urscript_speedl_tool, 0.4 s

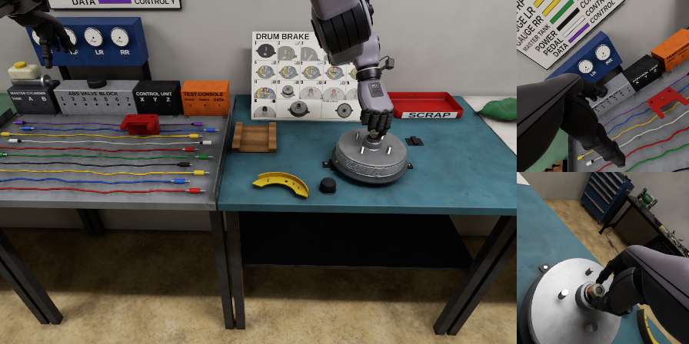R 316 511 814, -1 100 1, 26 1 -97, 11, tips 15 28 125, 22 64 126, 5 43 74, -11 40 66, -27 38 59. L -543 334 927, 0 100 0, -1 0 -100, 96, tips 15 12 123, 26 -105 124, 5 -106 125, -16 -106 122, -40 -102 103. Base. Camera 635, -1 63 78, 100 1 0

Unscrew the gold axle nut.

speedl(in_tool([0.005, 0.006, -0.001, 0.01, 0.00, -1.89]), a=5) # right
rq_move(255) # right
set_thumb([0.001, 0.039, -0.011]) # right
set_index([-0.003, -0.038, -0.013]) # right
set_middle([0.000, 0.000, -0.012]) # right
set_ring([0.000, 0.000, -0.011]) # right
set_little([0.000, 0.000, -0.008]) # right
speedl(in_tool([0.000, 0.000, 0.000, 0.00, 0.00, 0.00]), a=5) # left
rq_move(0) # left
set_thumb([0.000, 0.000, 0.000]) # left
set_index([0.000, 0.000, 0.000]) # left
set_middle([0.000, 0.000, 0.000]) # left
set_ring([0.000, 0.000, 0.000]) # left
set_little([0.000, 0.000, 0.000]) # left
set_base([0.000, 0.000, 0.000])
